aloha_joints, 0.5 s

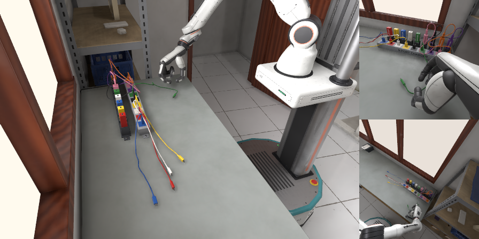R joints 46 41 105 -95 -55 103, 568 -245 41, 3 47 -88, 100 -4 1, 8, tips 24 46 155, 25 88 157, 9 62 105, -14 57 94, -30 56 85. Torso joints 566. Base. Camera 882 820 651, -25 -76 -61, -95 31 0
[0.800, 0.711, 1.831, -1.654, -0.953, 1.806, 0.06, 0.024, 0.046, 0.155, 0.025, 0.088, 0.157, 0.009, 0.062, 0.105, -0.014, 0.057, 0.094, -0.030, 0.056, 0.085, 0.566, 0.000, 0.000, 0.000]

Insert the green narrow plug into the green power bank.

[0.747, 0.588, 2.101, -1.231, -0.705, 1.547, 0.06, 0.024, 0.046, 0.155, 0.025, 0.088, 0.157, 0.009, 0.062, 0.105, -0.014, 0.058, 0.093, -0.030, 0.056, 0.085, 0.566, 0.000, 0.000, 0.000]
